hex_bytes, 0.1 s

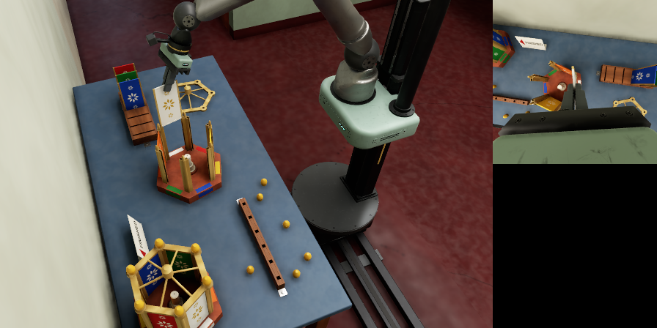R -242 864 1035, -35 90 -24, -56 0 83, 3. Camera 1202, 0 76 64, 100 0 0

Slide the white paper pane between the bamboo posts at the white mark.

7F8800819800800800FFC
